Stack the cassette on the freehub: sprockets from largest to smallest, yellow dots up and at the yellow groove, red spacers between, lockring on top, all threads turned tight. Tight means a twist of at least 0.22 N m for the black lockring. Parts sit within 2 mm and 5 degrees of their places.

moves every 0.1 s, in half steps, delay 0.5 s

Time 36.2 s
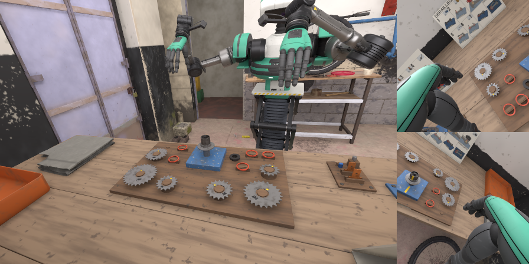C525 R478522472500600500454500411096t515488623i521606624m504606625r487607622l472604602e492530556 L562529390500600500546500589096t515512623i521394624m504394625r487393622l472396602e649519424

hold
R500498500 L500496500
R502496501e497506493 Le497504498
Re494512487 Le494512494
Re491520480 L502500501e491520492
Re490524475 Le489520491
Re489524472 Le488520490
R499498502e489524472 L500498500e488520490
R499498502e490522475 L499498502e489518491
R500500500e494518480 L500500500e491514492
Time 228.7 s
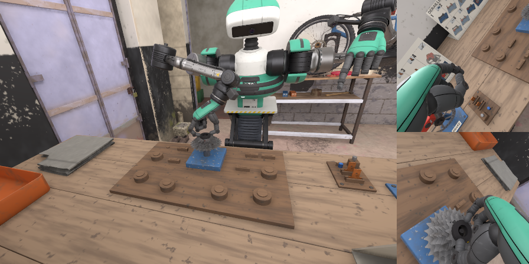C525 R498577400500600500400500500020t516523607i518570607m506545563r490543556l478542551e464506455 L609535387500600501568500573000t533422594i529390622m506460564r490462559l478463554e685524450

R502502501501524498500t506517494e514500490
R502502501501526498500e514494492
R502502501500526500500
R502502501500526500500e515496491
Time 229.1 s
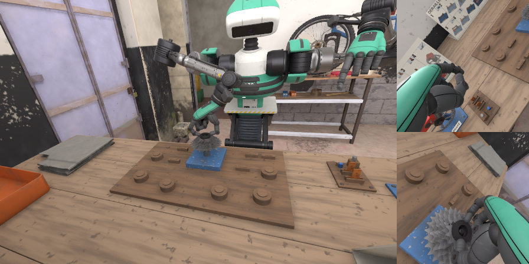C525 R498577400500600500402500518020t516523607i518570608m506545563r490543556l478542551e468503453 L609535387500600501568500573000t533422594i529390622m506460564r490462559l478463554e686524451

R502502501500526500500
R502502501500526500500e513494494
R502502501500526500500e516492494
R502502501501526498500e515490495
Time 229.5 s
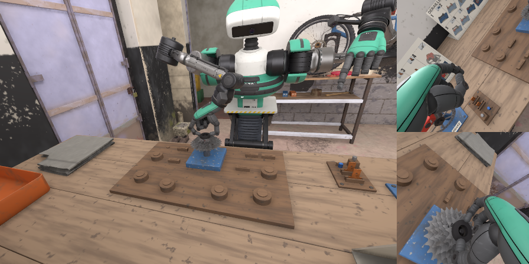C525 R498577400501600500406501535020t516523607i518570607m506545563r490543556l478542551e471502452 L609535387500600500568500573000t533422594i529390622m506460564r490462559l478463554e685524450

R500500500500496500500e497502501
Rt507517494
hold
hold
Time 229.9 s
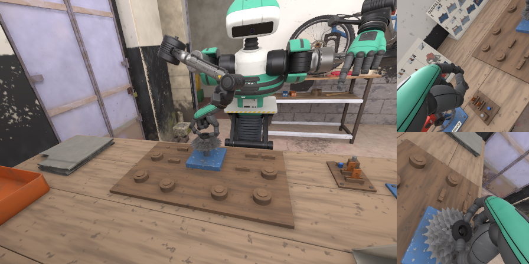C525 R498577400500600500413500550020t516523607i518570608m506545563r490543556l478542551e474500450 L609535387500600500568500573000t533422594i529390622m506460564r490462559l478463554e685524450

hold
Rt504513496i501489496
Rt501504499i500496499
Rt500499500i500501500
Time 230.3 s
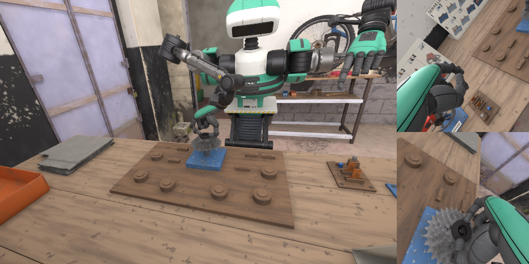C525 R498577400500600500413500550020t518523607i517570608m506545563r490543556l478542551e474501451 L609535387500600500568500573000t533422594i529390622m506460564r490462559l478463554e686524450

Rt500498500
Rt500497500i500502500
Rt500497500i500503500
Rt499495501i499506500m500499502r500499501l500499501
Rt499495501i499506500m500499505r500500503
Rm500498507r500498506l501498505
Rt499498500m500499507r500499503l501499504
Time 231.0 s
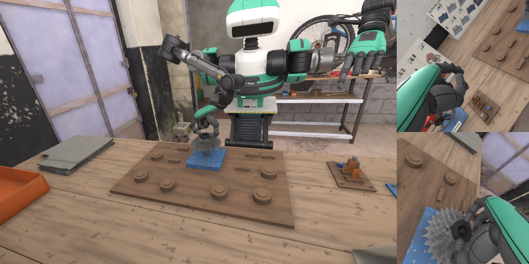C525 R498577400500600500413500550021t517522607i517571608m506545563r490543556l478542551e474501451 L609535387499600500568500573000t533422594i529390622m506460564r490462559l478463554e685524450

Rm500500506r500497504
Rr500498504l501500502
R500496500
R500488500m500500501l500500502
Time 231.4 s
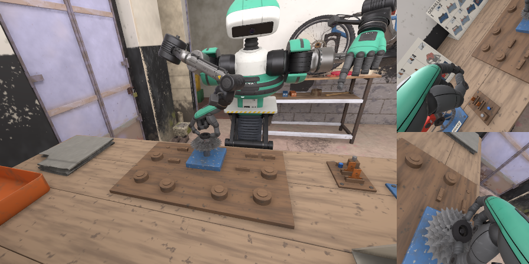C525 R498577400500600500414500550029t517516608i516577608m506544566r490543558l477541552e474501450 L609535387500600500568500573000t533422594i529390622m506460564r490462559l478463554e685524450

R499474502r500501502l500500502
R496456507500494500500e503462518
R490438512500486500500l501500502e498446532
R483426520500474500500e486446544
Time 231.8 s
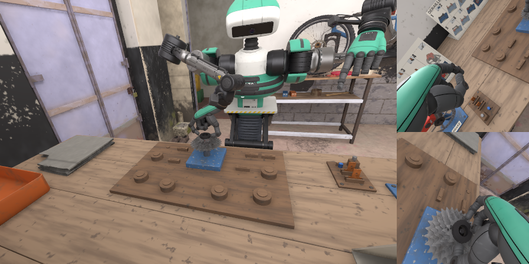C525 R498577400500600500414500550031t516515607i516578608m506544573r490539564l478539556e474501450 L609535387500600500568500573000t533422594i529390622m506460564r490462559l478463554e685524450

R478426527500466500500e471458553
R475430529500464500500e465464558
R475438529500464500500
R478450524500468500500
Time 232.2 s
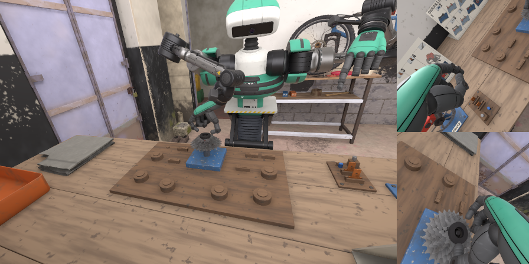C525 R497570400500600500412500548031t516515607i516578608m506544574r490540566l478539559e474494454 L609535387500600501568500573000t533422594i529390622m506460564r490462559l478463554e686524450

R483462520502474501500
R487474513502484501500
R493482507500490500500
R496490502500494500500
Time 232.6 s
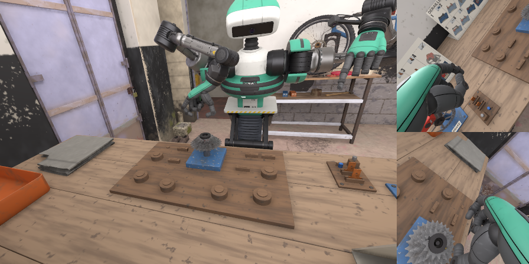C525 R493556405500600499404500527031t516515607i516578608m506544574r490540566l479539560e467487466 L609535387499600501568500573000t533422594i529390622m506460564r490462559l478463554e686524450

R499496502
hold
hold
hold
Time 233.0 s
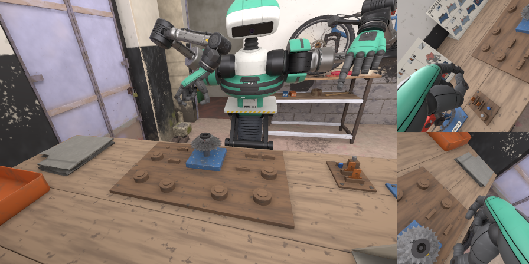C525 R489549409500600500401500511031t516515607i516578608m506544574r490540566l479539560e463485472 L609535387499600500568500573000t533422594i529390622m506460564r490462559l478463554e686524450

hold
hold
hold
hold
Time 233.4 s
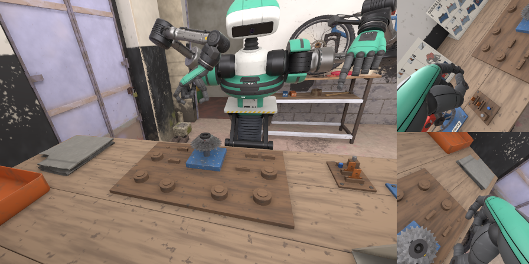C525 R489548409500600500400500509031t516515607i516578608m506544574r490540566l479539560e463485472 L609535387500600500568500573000t533422594i529390622m506460564r490462559l478463554e686524450

hold
hold
hold
hold
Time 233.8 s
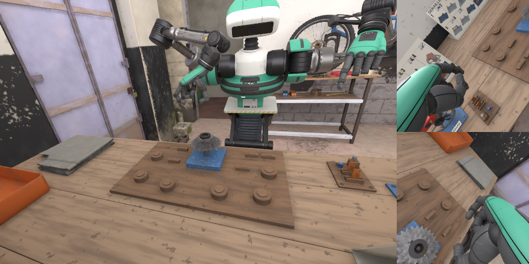C525 R489548409500600500400500509031t516515607i516578608m506544574r490540566l479539560e463485472 L609535387500600500568500573000t533422594i529390622m506460564r490462559l478463554e686524450

hold
hold
hold
hold
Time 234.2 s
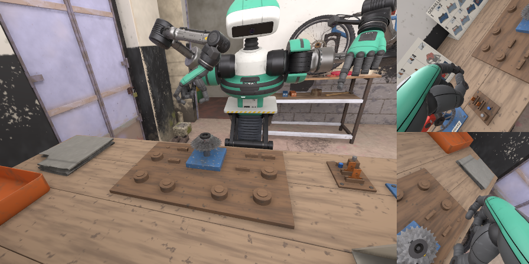C525 R489548409500600500400500509031t516515607i516578608m506544574r490540566l479539560e463485472 L609535387500600500568500573000t533422594i529390622m506460564r490462559l478463554e686524450

done
